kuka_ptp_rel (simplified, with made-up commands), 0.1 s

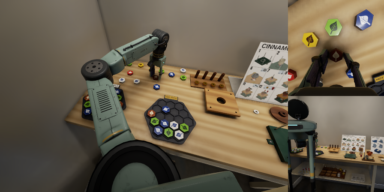R joints -21 93 87 81 -92 -93 -9, 787 -193 29, 0 0 -100, -77 -63 0, 50. Torso joints 616. Base. Head -10 52. Camera 230 -13 539, 61 -11 -79, -17 -98 0

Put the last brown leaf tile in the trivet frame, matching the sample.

PTP_REL {A1 -0.01, A2 -0.13, A3 0.06, A4 0.02, A5 0.09, A6 0.07, A7 -0.01}
GRIP(30.3)
